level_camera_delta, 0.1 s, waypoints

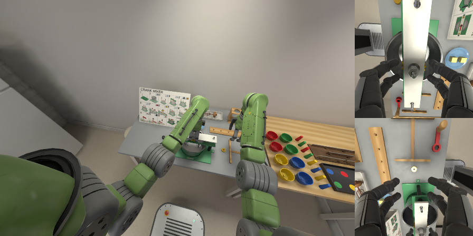R 341 599 395, 0 100 0, -21 0 -98, 59, tips 18 -37 146, 18 38 147, -18 38 147, -18 -38 146. L 105 635 421, 0 100 0, 19 0 98, 62, tips 19 39 146, 18 -39 146, -18 -39 146, -18 39 146. Base. Camera 822, 0 75 66, 100 0 0

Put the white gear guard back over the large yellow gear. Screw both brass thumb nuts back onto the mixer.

R493562501500500500484t500510499i500487499m500487499r500513499 L483460473500473500486t500496500i500506499m500505500r500493500 B500500500
